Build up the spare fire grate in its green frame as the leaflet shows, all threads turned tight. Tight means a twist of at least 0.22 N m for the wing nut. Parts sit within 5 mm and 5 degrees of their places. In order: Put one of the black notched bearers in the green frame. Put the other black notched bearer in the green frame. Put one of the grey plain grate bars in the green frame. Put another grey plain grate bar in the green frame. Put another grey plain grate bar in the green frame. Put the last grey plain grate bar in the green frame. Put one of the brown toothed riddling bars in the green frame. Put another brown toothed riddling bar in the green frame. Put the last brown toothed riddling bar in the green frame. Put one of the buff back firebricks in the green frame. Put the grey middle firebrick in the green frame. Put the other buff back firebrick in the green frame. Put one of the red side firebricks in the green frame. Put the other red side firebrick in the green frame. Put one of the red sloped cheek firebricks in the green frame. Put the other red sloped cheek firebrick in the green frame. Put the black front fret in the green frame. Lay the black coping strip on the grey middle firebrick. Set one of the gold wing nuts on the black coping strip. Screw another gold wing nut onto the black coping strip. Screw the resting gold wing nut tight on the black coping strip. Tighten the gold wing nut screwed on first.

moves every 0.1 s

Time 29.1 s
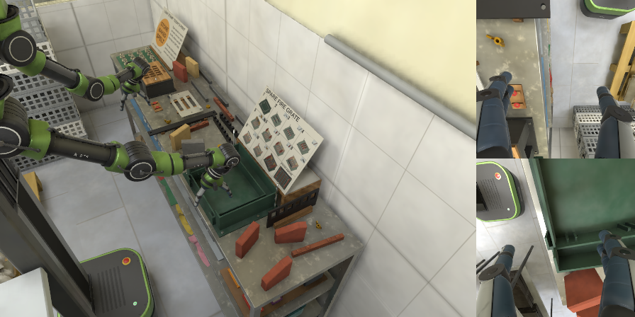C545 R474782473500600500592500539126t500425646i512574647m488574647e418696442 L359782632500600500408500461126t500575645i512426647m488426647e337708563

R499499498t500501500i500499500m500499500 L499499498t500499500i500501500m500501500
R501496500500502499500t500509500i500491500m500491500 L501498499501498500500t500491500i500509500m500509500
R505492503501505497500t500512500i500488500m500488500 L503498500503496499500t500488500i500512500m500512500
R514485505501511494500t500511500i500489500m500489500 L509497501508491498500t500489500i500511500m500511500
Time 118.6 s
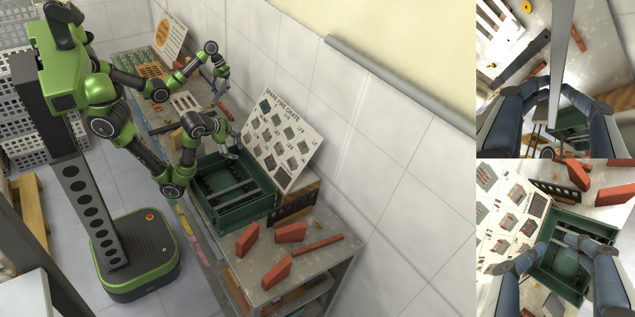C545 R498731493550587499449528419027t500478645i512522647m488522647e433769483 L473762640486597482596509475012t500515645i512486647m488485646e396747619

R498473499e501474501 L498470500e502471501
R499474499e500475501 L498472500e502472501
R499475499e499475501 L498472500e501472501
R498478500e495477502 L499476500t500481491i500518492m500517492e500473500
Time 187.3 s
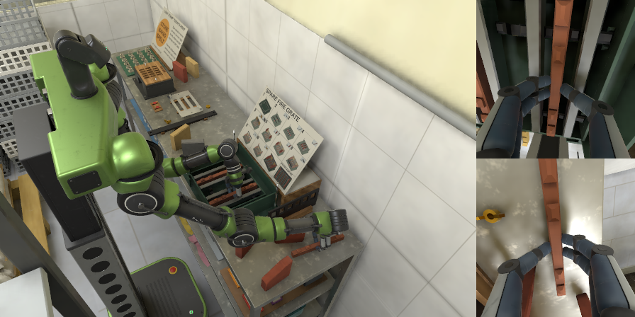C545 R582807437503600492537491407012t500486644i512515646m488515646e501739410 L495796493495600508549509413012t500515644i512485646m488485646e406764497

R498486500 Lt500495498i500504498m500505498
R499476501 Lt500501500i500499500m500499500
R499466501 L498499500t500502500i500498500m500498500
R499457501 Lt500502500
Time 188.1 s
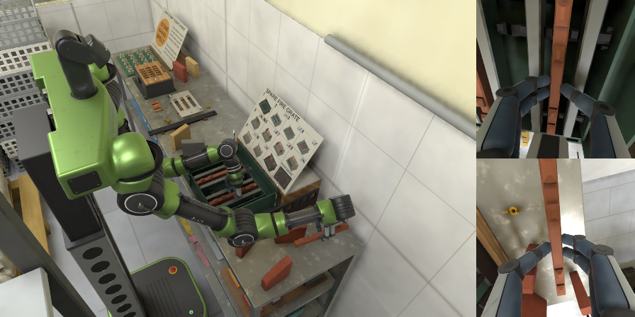C545 R582786437503600492537491407012t500486644i512515646m488516646e501739410 L495796493495600508549509413016t500516644i512483646m488483646e406764497

R498456500501501498500 L498480501500501500500t500507501i500495500m500495500
R497456501502503495500 L497461503500502500500t500515501i500488500m500487500
R493457503504506493500 L494447507499505499500t500513501
R481458512505507492500 L483451519498512493500i500491501
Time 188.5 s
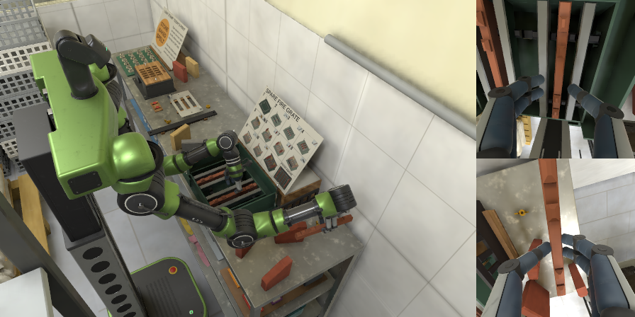C545 R582772437509599495532492406012t500486644i512515646m488516646e501740410 L495783494496600508545509411039t500529645i512473646m488473646e410764497

R467459522507508492500 L472464533497519486500
R453464534507507493500 L463479545497522479500
R444469541507505496500 L459486550499521474500
R439475544506503498500 L459491548503517472500m500499501
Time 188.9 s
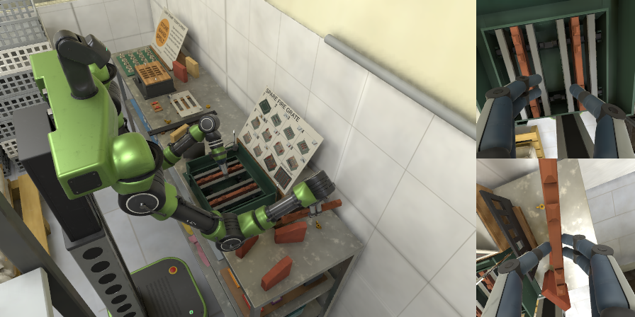C545 R567761448516599502525498403012t500486644i512515646m488516646e491748412 L484775509523597503523498403043t500531645i512471647m488470646e399766500

R439479545505501500500t500518492m500483493 L462493544508514473500
R439483544505499501500 L466495539513513476500
R439486545504498502500 L469496536518513479500
R439488545503496503500 L472497532523513483500
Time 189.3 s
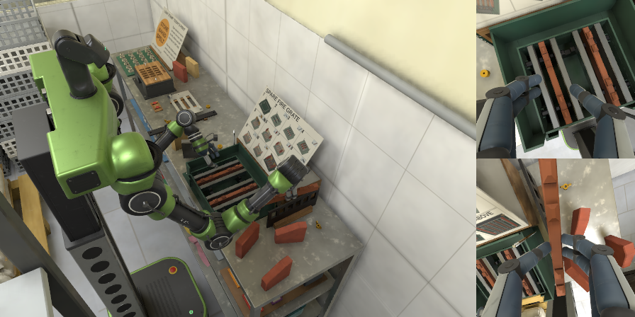C545 R546756464515599507525503403012t500486645i512515646m488515646e480754416 L473773523551585511508508401044t500531645i512470647m488469647e381768495

R439488546502496503500 L474498529527513487500
R439489546501494503500 L477498526531514491500
R438491546500494503500 L480499523533515495500
R438492546499493503500 L482499520535516499500
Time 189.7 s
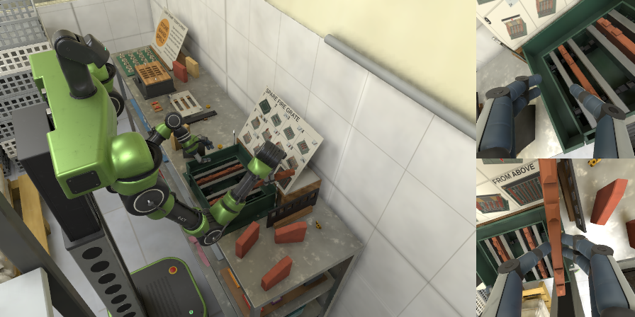C545 R525754479511599508531504405012t500486645i512515646m488515646e472757422 L465773532563572530494543410044t500531645i512470647m488470647e371767487

R438493546498493503500 L484499517535517503500
R439494546497493503500 L486499515535517506500
R439495546496492503500 L487499514534517508500
R439497546495492503500 L488499513533517511500
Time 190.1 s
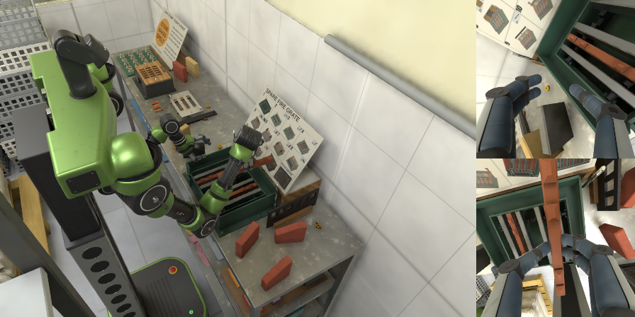C545 R504753495508600505539501408012t500486645i512515646m488515646e465757429 L461773538566561544474573437044t500531645i512470647m488470647e365766484

R440502545494492503500 L488499512531517514500
R450517537491492502500 L489498512530517517500
R463534527490493502500 L490499512530517519500
R480552514492495501500 L490499512529517520500
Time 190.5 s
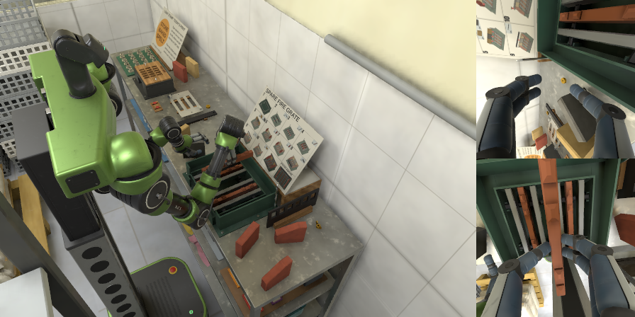C545 R488761508505600494547492412012t500486645i512515646m488515646e459756437 L457772543564557551448582474044t500531645i512470647m488470647e362765485

R491563505496497501500 L490499512528517522500
R498562499 L489498512526516524500
R500555497 L489498513524515526500
R500539497 L487498515522515527500
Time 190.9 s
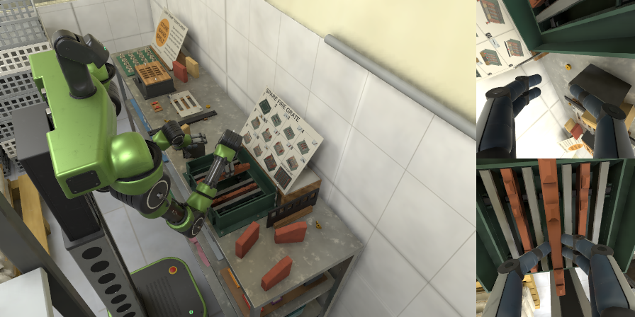C545 R486782508504600492549491413012t500486645i512515646m488515646e453760430 L454772548558558556425566510044t500531645i512470647m488470647e361765487

R500526498 L486498518519515529500
R500511499 L484498521516514531500
L482498524512512532500
L480498526507511531500
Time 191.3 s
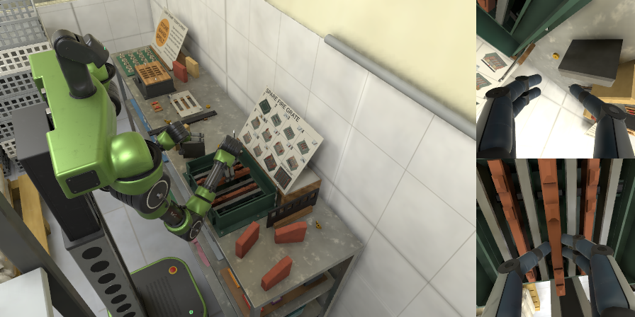C545 R487787508505600492549491413012t500486645i512515646m488515646e452762428 L448772556545567558411532533044t500531645i512470647m488470647e365766489

L478498529503510529500
L476498532497508527500
L474499535492507524500
L473499538487507521500
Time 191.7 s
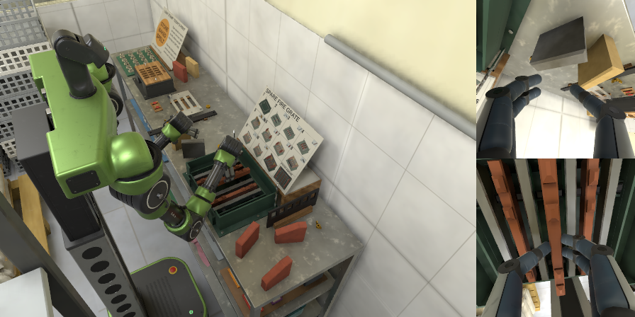C545 R487787508505600492549491413012t500486645i512515646m488515646e452762428 L439772567528582551409505542044t500531645i512470647m488470647e374768491

L472500540484509517500
L470500542480511514500
L469502542479513510500
L470503539482515507500
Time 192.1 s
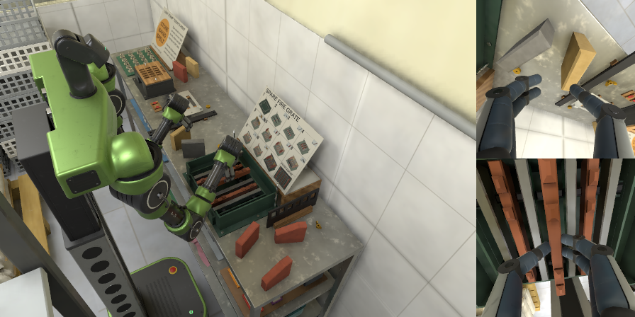C545 R487787508505600492549491413012t500486645i512515646m488515646e452762428 L429773581519594526415503553044t500531645i512470647m488470647e386768500

L473506533486516504500
L482510521492512502500
L490512510497507501500
L497509502
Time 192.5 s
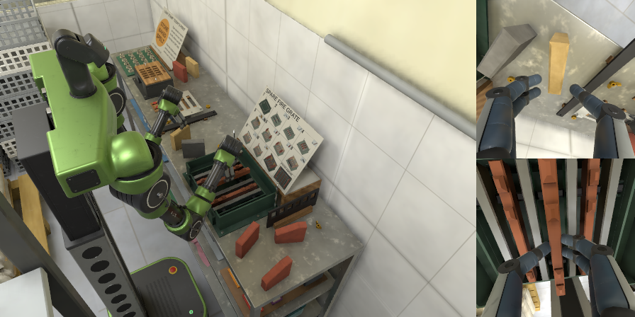C545 R487787508505600492549491413012t500486645i512515646m488515646e452762428 L423777588520597514423506563044t500531645i512470647m488470647e388767506

L499504498
hold
hold
hold
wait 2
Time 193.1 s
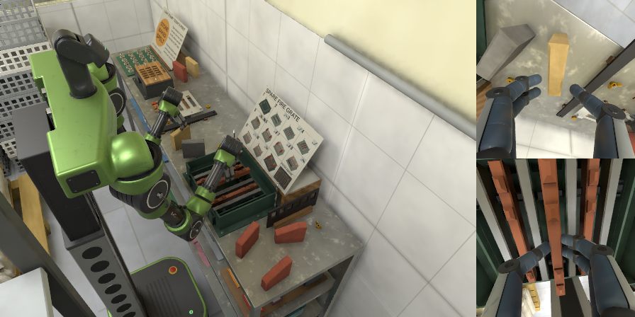C545 R487787508505600492549491413012t500486645i512515646m488515646e452762428 L423778588520597515423506564044t500531645i512470647m488470647e388767505

R500497498 L500499498
R500498497 L500499497
hold
hold
hold
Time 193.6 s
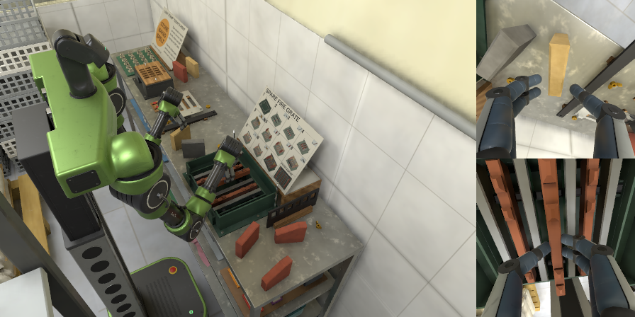C545 R487788508505600492549491413012t500486645i512515646m488515646e452762427 L424778588520597515423506563044t500531645i512470647m488470647e388767505

R499499498500501501500
R498503498501501502500
R499506498
R499507498500500502500
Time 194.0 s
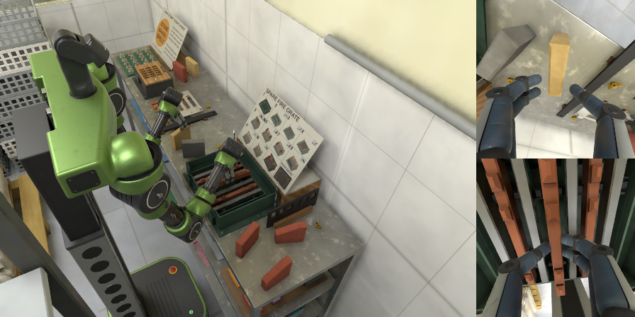C545 R487790508503600493548492413012t500486645i512515646m488515646e452762427 L424778588520597515423506563044t500531645i512470647m488470647e388767505

R501505499 L500503498
R502503500 L500508498
R502502500501500499500 L501515497500500499500
R500503499502500497500 L500520498
